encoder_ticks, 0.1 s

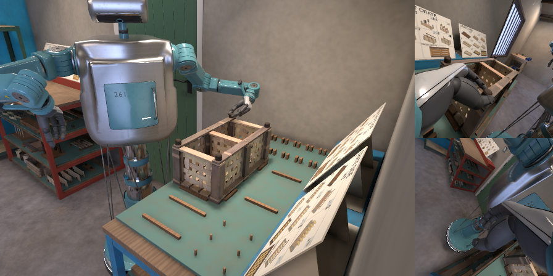R joints 82 54 -74 108 121 -110 -105, 332 -258 279, 0 0 -100, -97 25 0, 38, tips 15 20 124, 24 73 125, 6 73 126. L joints -49 25 69 91 125 -100 -27, 92 465 204, 7 -88 -47, -100 -6 -3, 7, tips 18 -32 124, 15 -63 125, 7 -45 63. Torso joints 375. Base. Camera 1218 -63 655, -85 30 -43, 33 94 2
2985,2665,1203,3272,3422,795,857,38,15,20,124,24,73,125,6,73,126,1491,2329,2828,3085,3472,907,1744,7,18,-32,124,15,-63,125,7,-45,63,375,0,0,2048

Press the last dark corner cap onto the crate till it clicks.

2985,2665,1203,3271,3422,795,857,38,15,20,124,24,73,125,6,73,126,1493,2324,2822,3085,3465,908,1739,0,20,-64,109,22,-30,109,6,-45,63,375,0,0,2048
